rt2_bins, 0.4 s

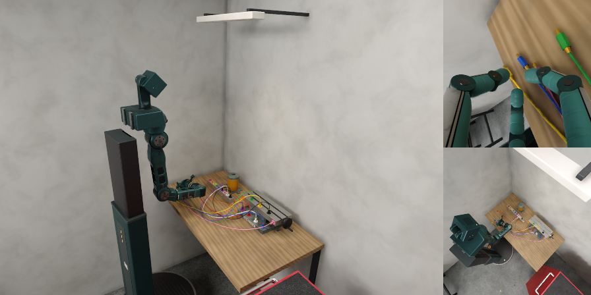R 309 183 914, -11 76 -64, 10 -64 -76, 24, tips 0 -20 153, 18 10 152, -18 10 153. Base. Camera -559 -1319 1940, 59 71 -37, 77 -64 2

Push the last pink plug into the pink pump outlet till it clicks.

0 127 130 124 129 129 128 213 128 128 128 128 128 128 128 128 128 128 128 128
